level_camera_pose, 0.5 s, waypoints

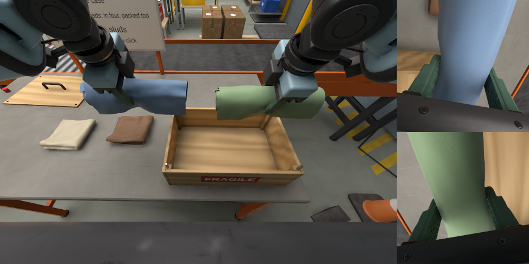R 180 241 291, 1 94 33, -1 33 -94, 57. L -182 236 317, 0 94 35, 1 -35 94, 56. Base. Head 0 53. Camera 481, 0 80 60, 100 0 0
R545560323501594533499533406057 L454559329500594535501465594056 B500500500 E500500

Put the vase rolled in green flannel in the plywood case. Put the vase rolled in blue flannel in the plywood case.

R540564323501594533499533406051 L454559329500594535501465594051
